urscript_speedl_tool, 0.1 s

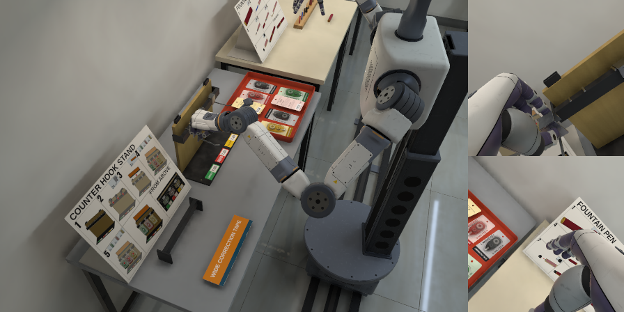R 319 825 1651, 0 100 0, -98 0 19, 96, tips 15 -12 123, 21 106 124, 4 106 125, -13 107 122, -28 104 102. L -126 930 1005, -36 91 19, 82 40 -40, 8, tips 15 -30 124, 15 -61 125, 6 -45 63, -10 -42 56, -22 -42 51. Base. Camera 1182, 0 72 69, 100 0 0

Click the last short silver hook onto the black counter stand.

speedl(in_tool([0.000, 0.000, 0.000, 0.00, 0.00, 0.00]), a=5) # right
rq_move(0) # right
set_thumb([0.000, 0.000, 0.000]) # right
set_index([0.000, 0.000, 0.000]) # right
set_middle([0.000, 0.000, 0.000]) # right
set_ring([0.000, 0.000, 0.000]) # right
set_little([0.000, 0.000, 0.000]) # right
speedl(in_tool([0.125, -0.138, 0.046, 0.07, -0.10, -0.15]), a=5) # left
rq_move(255) # left
set_thumb([0.000, 0.000, 0.000]) # left
set_index([0.000, 0.000, 0.000]) # left
set_middle([0.000, 0.000, 0.000]) # left
set_ring([0.000, 0.000, 0.000]) # left
set_little([0.000, 0.000, 0.000]) # left
set_base([0.000, 0.000, 0.00])
